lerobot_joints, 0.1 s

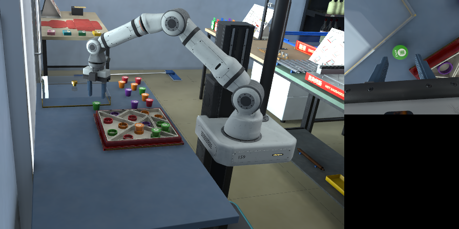R joints 124 48 72 0 61 87, -310 -548 855, 0 1 -100, 52 86 1, 54. Torso joints 415. Base. Camera 1273 -683 1478, -87 27 -40, 26 96 9
{"j1.pos": 124.0, "j2.pos": 47.6, "j3.pos": 71.7, "j4.pos": -0.1, "j5.pos": 61.1, "j6.pos": 87.1, "grip.pos": 49, "t1.pos": 414.8, "forward.pos": 0.0, "left.pos": 0.0, "turn_left.pos": 0.0}

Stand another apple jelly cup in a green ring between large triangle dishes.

{"j1.pos": 124.1, "j2.pos": 48.0, "j3.pos": 71.0, "j4.pos": -0.2, "j5.pos": 61.2, "j6.pos": 87.0, "grip.pos": 49, "t1.pos": 414.8, "forward.pos": 0.2, "left.pos": 0.0, "turn_left.pos": 0.0}
